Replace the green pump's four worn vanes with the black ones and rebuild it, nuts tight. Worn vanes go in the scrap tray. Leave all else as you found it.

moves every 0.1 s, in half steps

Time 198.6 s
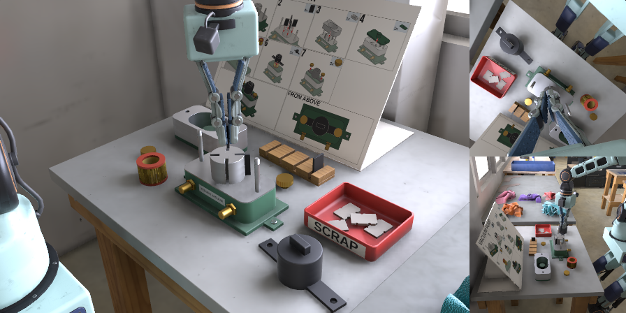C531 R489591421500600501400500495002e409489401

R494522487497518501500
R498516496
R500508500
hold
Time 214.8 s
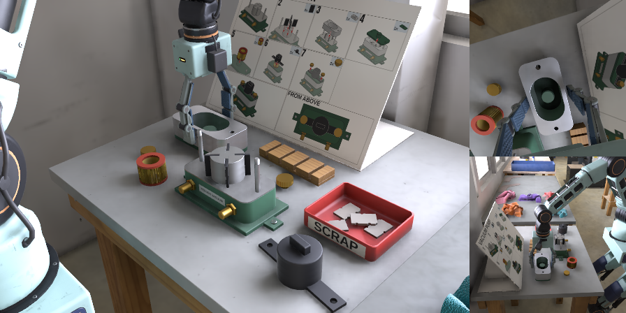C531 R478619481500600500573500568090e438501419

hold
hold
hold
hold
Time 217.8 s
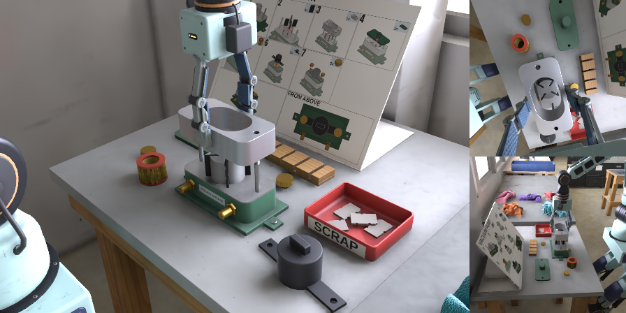C531 R489593430500600500573500568075e430482378

R498504499498500499500
R500510500
R500514500
R501512498
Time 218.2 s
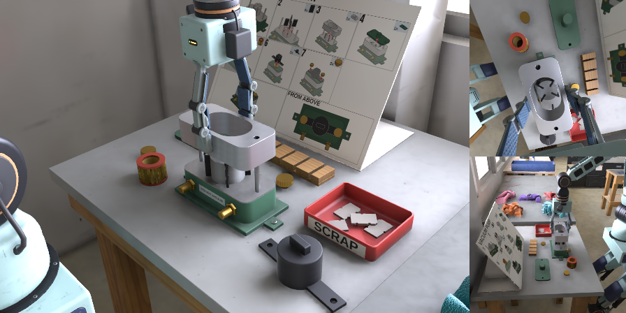C531 R489595430501600499573500568075e431483380

R498506499
R498500499
hold
hold
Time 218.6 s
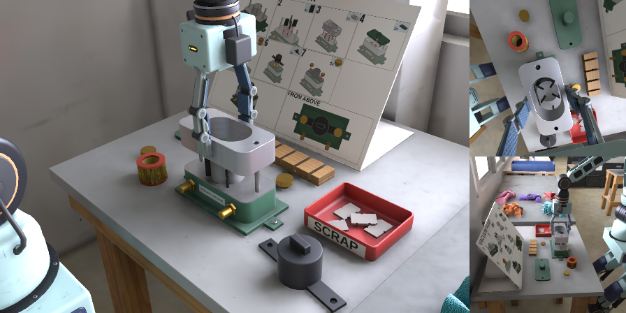C531 R489597430501600499573500568075e431483380

R500500500
R500506500
R500518500
R500526500
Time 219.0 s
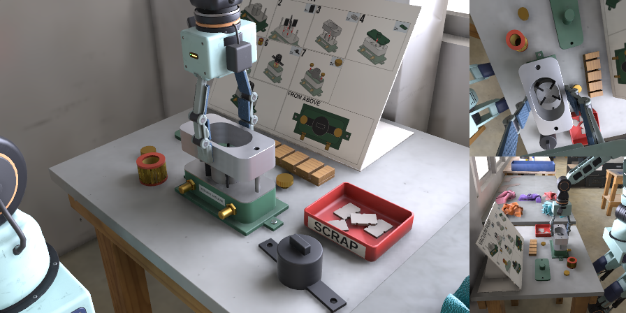C531 R489599430501600499573500568075e432483382

R500532500
R500530500
R498526499e505506522
R498518499
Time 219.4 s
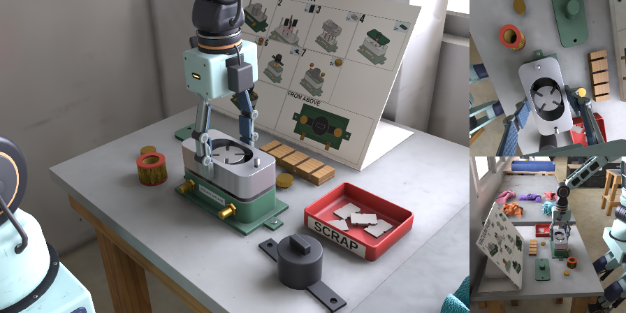C531 R489607430501600499573500568075e434484386

R500510500
R501504498
hold
hold
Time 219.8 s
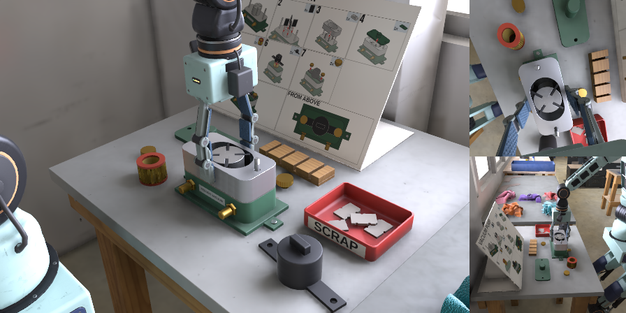C531 R489609430501600499573500568075e434484387

R500496500
hold
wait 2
R500500500500500500515
hold
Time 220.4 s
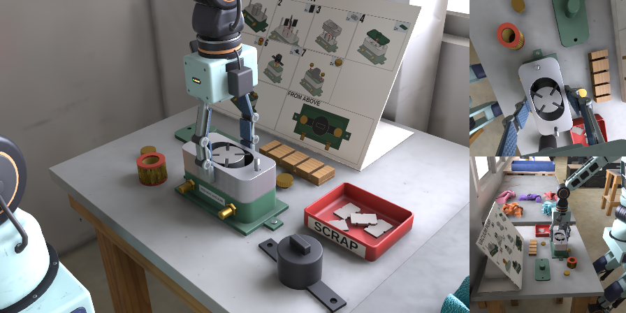C531 R489609430501600499573500568081e434485387

hold
hold
R500498500
R498490499
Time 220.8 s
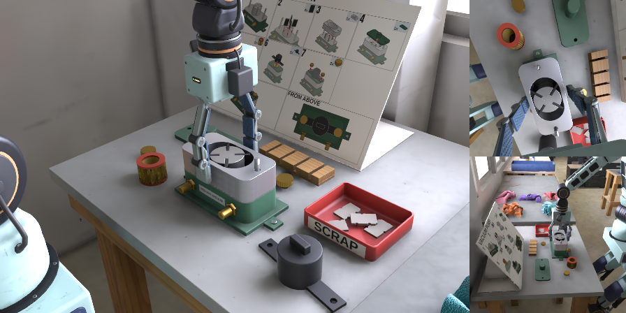C531 R489608430501600499573500568090e434485387

R497472501
R498444503
R497428515
R493436541
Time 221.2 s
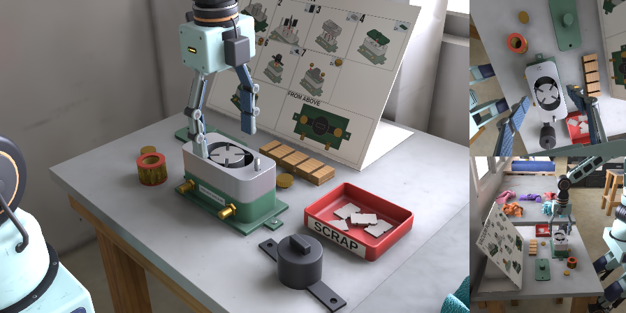C531 R488596433501600500573499568090e431483382

R487456571499500502460
R480480599499500502460
R476504616500500500460
R474526624500500500467
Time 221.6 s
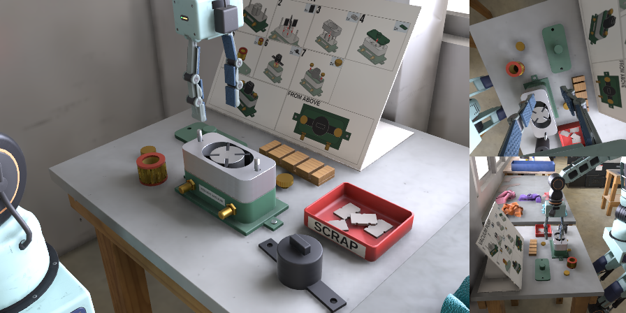C531 R484592451501600499573500568063e432485391

R475548622
R476570613
R481578595e509548585
R486566565e504540563
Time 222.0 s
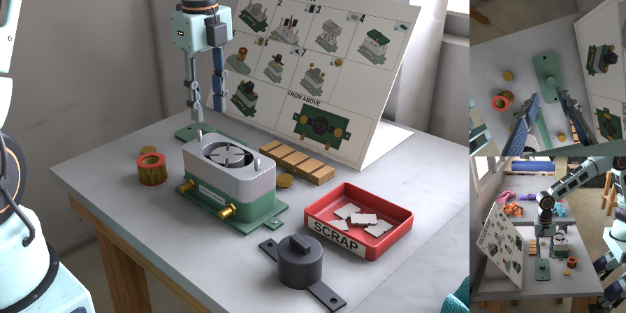C531 R479608477500600498573501568044e436495412

R494548539e505526537
R499530516e505512518
R501514506e502502504
R500504500e501498498
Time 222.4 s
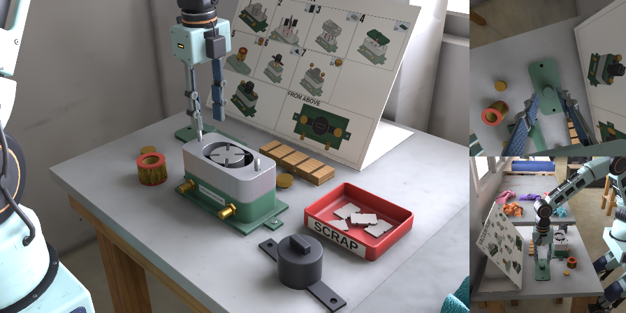C531 R478613481500600499573500568044e437499417

Re499498497
hold
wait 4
R502508501502500501500
R501518503
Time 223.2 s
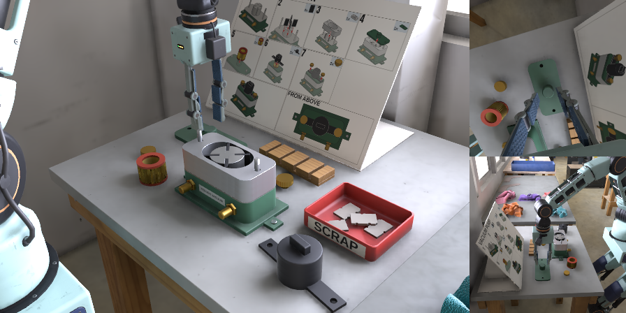C531 R478614481500600500573500568044e437499417

R499528502
R499534502
R500528500
R501516498
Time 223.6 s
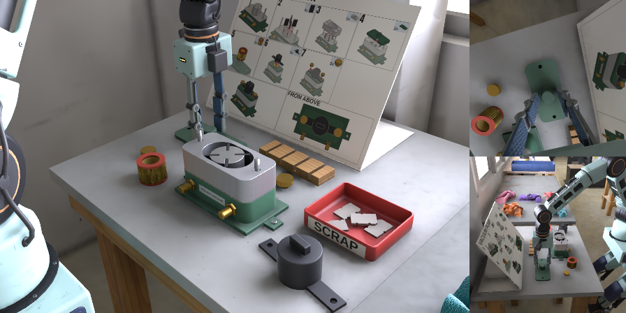C531 R478620481500600500573500568044e438502420

hold
R500502500
R500500500500500500474
hold
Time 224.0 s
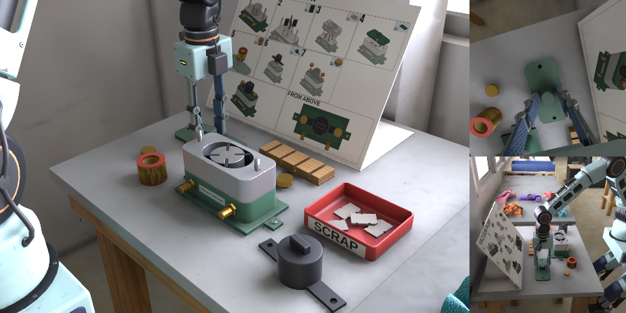C531 R478621481500600500573500568044e439502420

R500500500
hold
hold
hold
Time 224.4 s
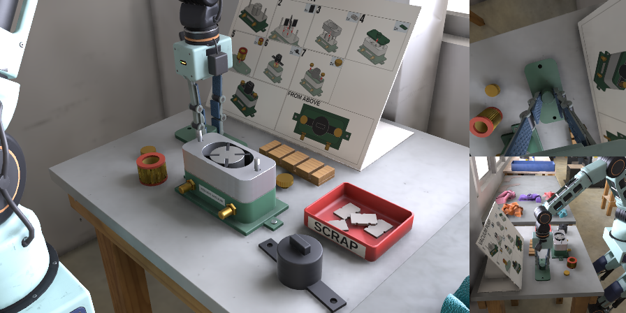C531 R478621481500600500573500568029e439502420

hold
hold
R500490500
R500476500
R499448497
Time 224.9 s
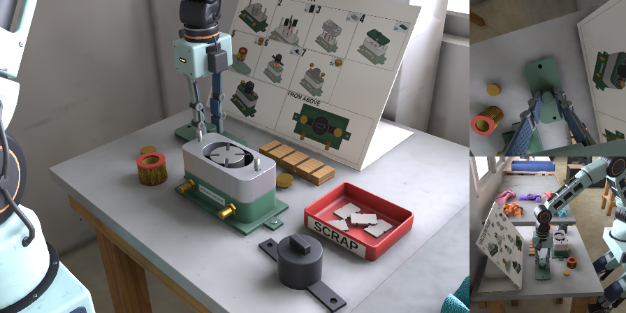C531 R478619481500600500573500568029e438501419

R502420489
R507404464
R514400435
R520408408
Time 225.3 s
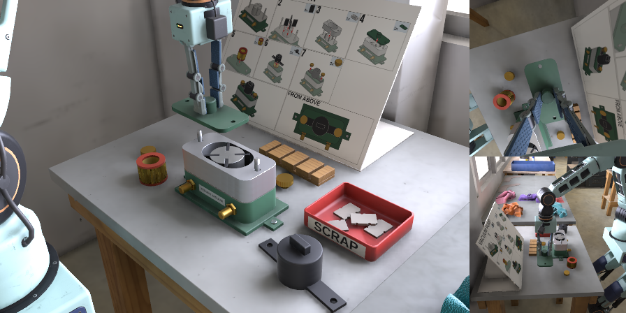C531 R480600473500600500573499568029e435492407

R523420388
R525448378
R525474378499498502500
R524492387
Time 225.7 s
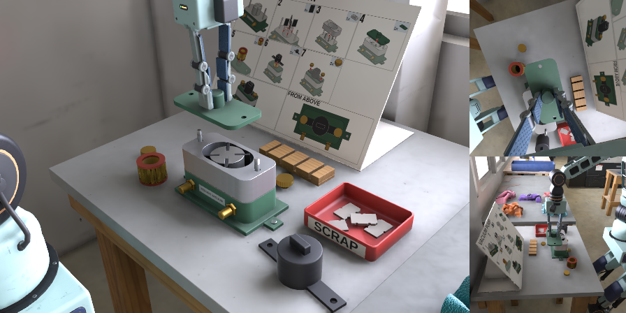C531 R485588448500600501573499569029e431484386

R521500399
R514510428
R510518456
R505520477
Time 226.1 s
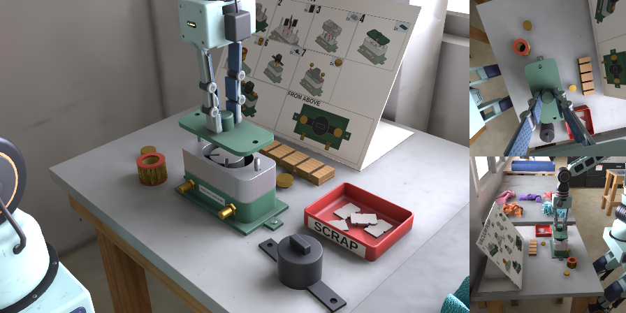C531 R488590431500600501573500569029e429482378

R503516492
hold
R500502500
hold
hold
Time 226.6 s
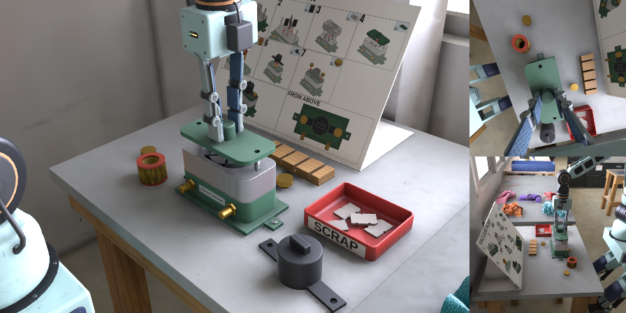C531 R489592430500600500573500569029e430482378

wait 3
R498502499498500499500
R498506499498502499500
R497514501
R499522502
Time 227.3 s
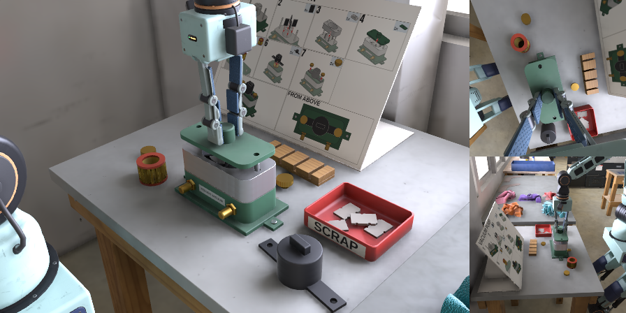C531 R489594430500600499573500568029e430482379

R500522500
R500518500
R500510500
R500504500
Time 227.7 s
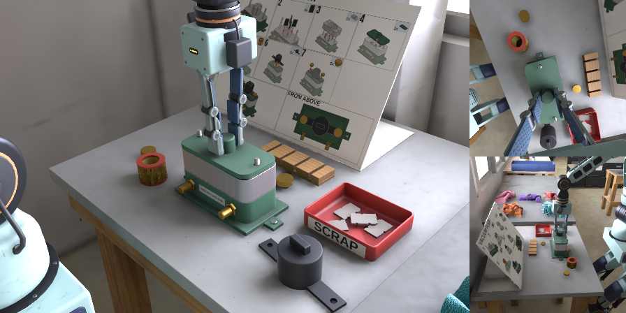C531 R489598430500600500573500568029e431483381

R500502500
hold
hold
R500498500
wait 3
R500500500500500500515
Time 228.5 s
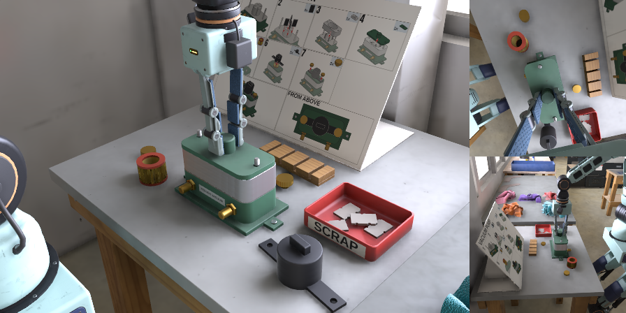C531 R489598430500600500573500568029e432483381

hold
hold
hold
R500496500
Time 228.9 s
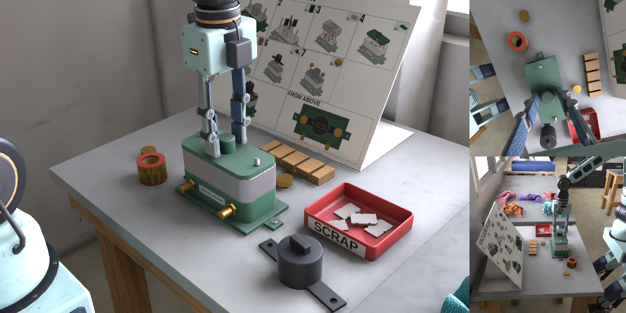C531 R489598430500600500573500568044e432483381

R500486500
R497472501
R492458504
R478458512
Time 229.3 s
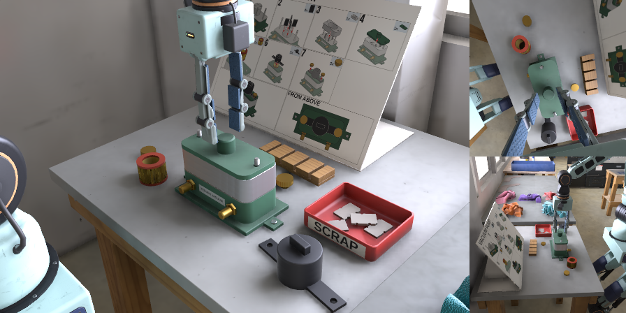C531 R487591431501600500573500568044e430482378

R451476528
R425500542500500500522
R403528553
R396550556
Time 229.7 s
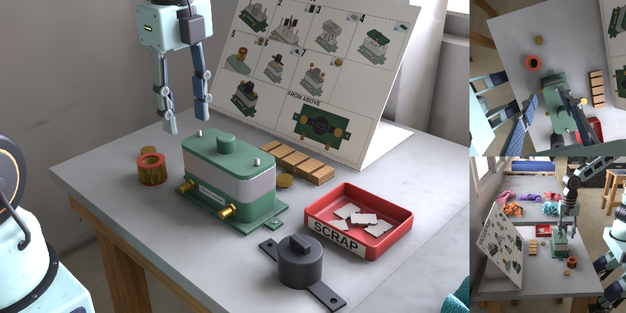C531 R470593441501600500573500568059e426481376

R403570553
R419578543
R444570530
R467550517502498501500
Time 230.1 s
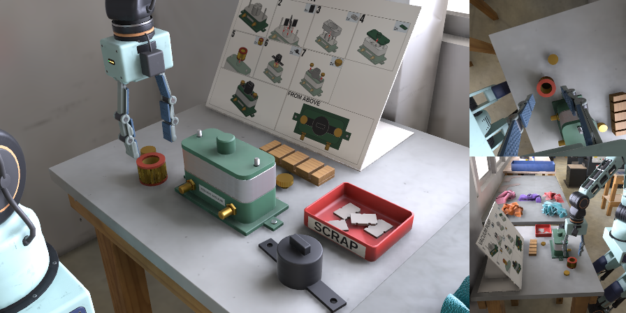C531 R454608449501600499573500568066e426483386

R487530506
R496512502
hold
R502500501
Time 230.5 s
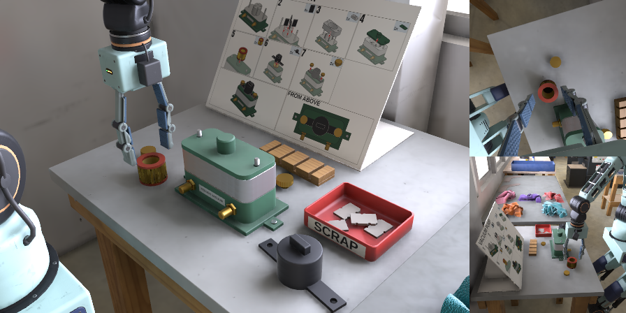C531 R453611450501600500573500569066e427484388

hold
hold
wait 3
R500506500
R500512500499502502500
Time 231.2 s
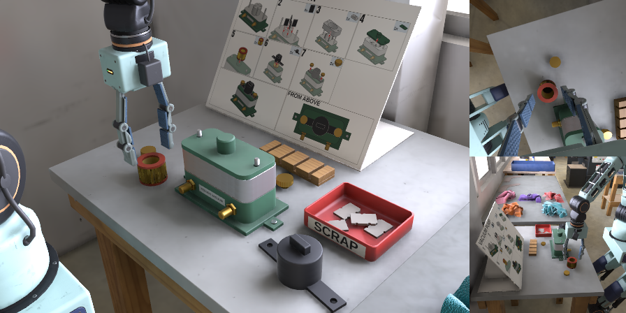C531 R453612450500600500573500569066e427484389

R500524500
R500534500
R498534499
R499528497
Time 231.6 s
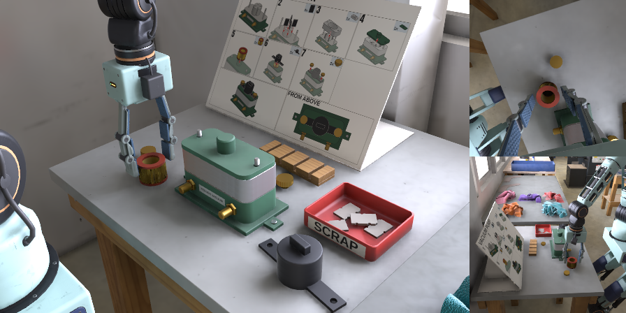C531 R453618450500600499573501568066e429485394

R500516500
R502508501
hold
hold
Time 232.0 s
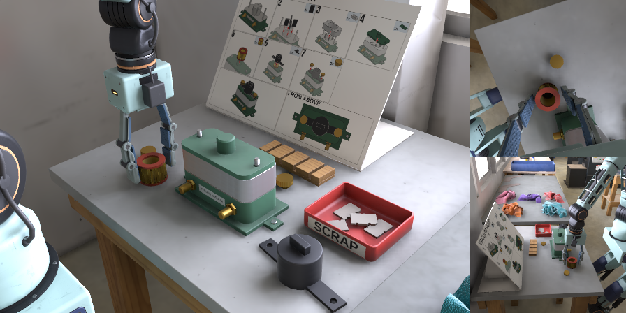C531 R453620450500600499573501568066e429486395

R500500500500500500480
hold
hold
hold
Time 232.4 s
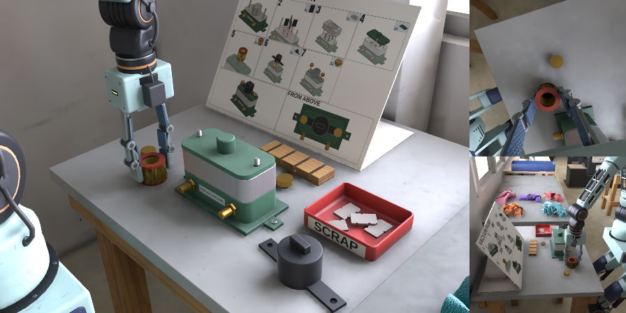C531 R453620450500600500573501568051e429486395

hold
hold
R500498500500500500493
R500498500500500500504
R500500500
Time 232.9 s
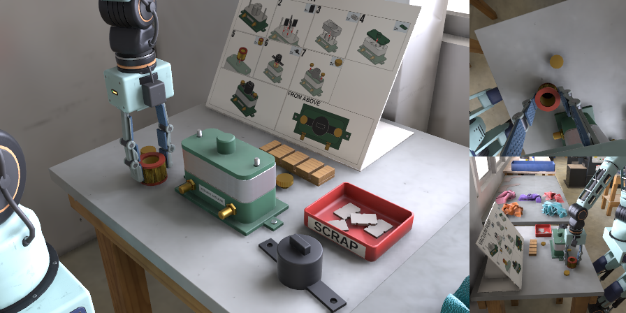C531 R453620450500600500573501568051e429486395

hold
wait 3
R500488500
R500474500
R503444499
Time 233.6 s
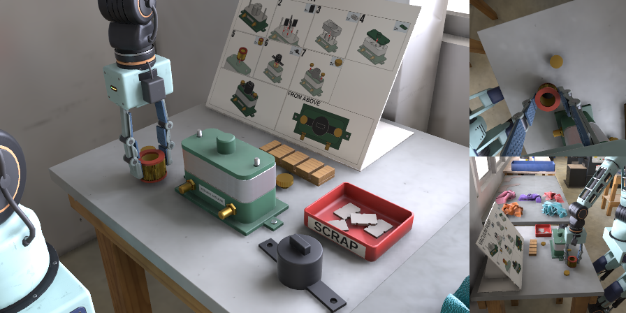C531 R453618450500600500573501568051e429485393

R508418496
R530402484
R556400470
R585402455
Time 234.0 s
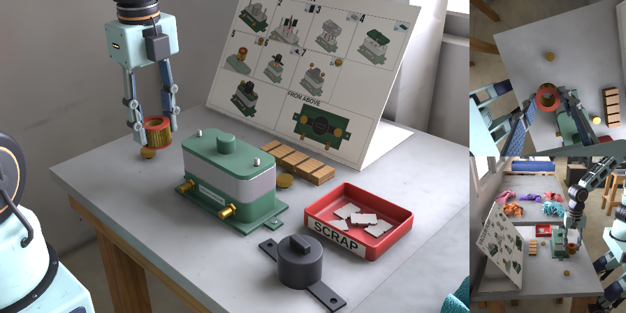C531 R458600447500600500573500568051e426482379

R604414444
R608444442
R598474445
R575500458
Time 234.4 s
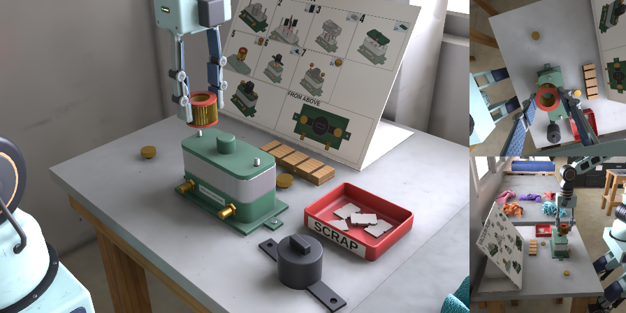C531 R482584434499600500573501568051e427481374

R549516472
R524522485
R508518496
R501510498
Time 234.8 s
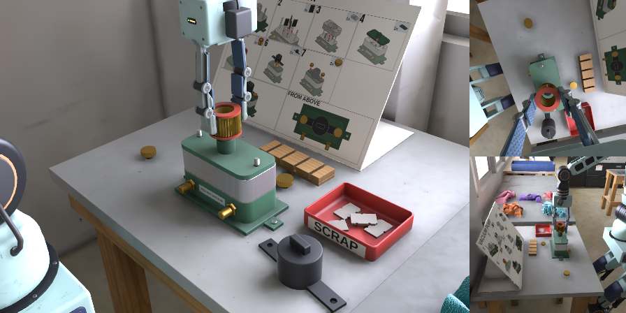C531 R489588430500600499573501568051e429482377

R500504500
hold
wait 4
R501502503
R501504503
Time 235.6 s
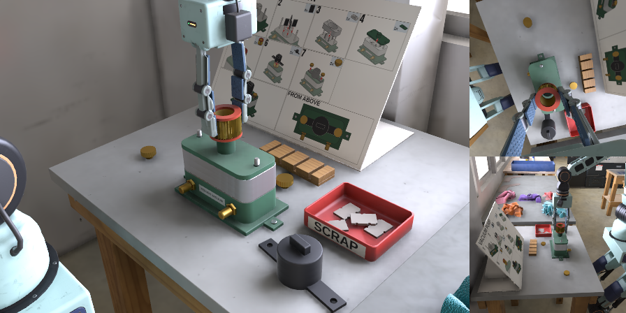C531 R489589430500600499573501568051e430482377

R500508500
R500508500
R500506500
hold
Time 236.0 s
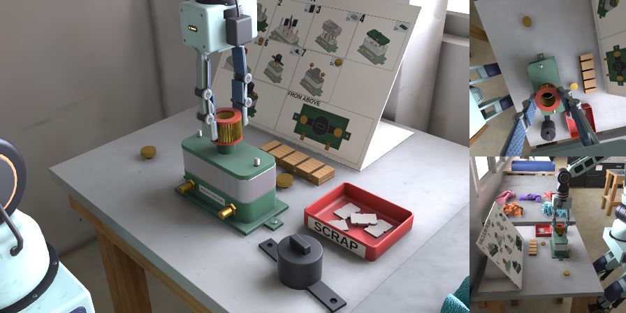C531 R489590430500600499573501568051e430482378

hold
hold
R500502500
R500506500
R500516500
